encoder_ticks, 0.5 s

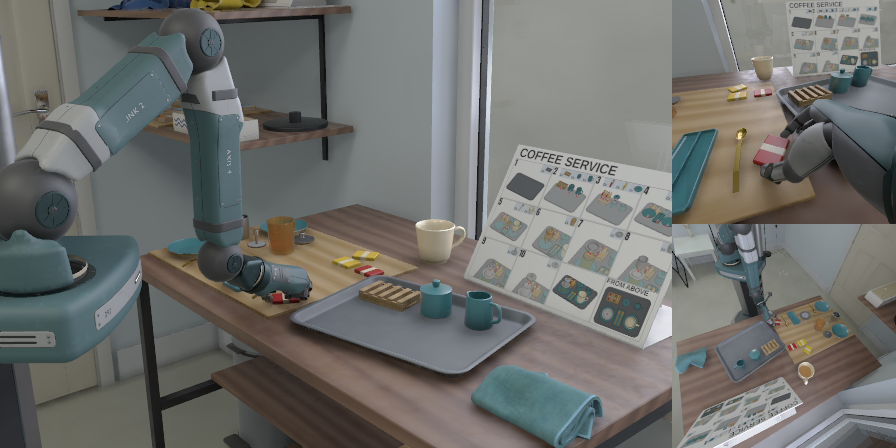R joints -51 50 132 -57 57, 342 412 21, -10 68 -73, 99 16 2, 33, tips 17 12 124, 15 76 125, 6 44 70. Torso joints 623. Base. Camera 508 -963 586, -5 96 -29, 100 4 -2
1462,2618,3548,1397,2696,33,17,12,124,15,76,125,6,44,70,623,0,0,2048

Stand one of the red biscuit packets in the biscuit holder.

1462,2546,3580,1440,2695,18,16,24,124,16,64,124,6,44,65,623,0,0,2048
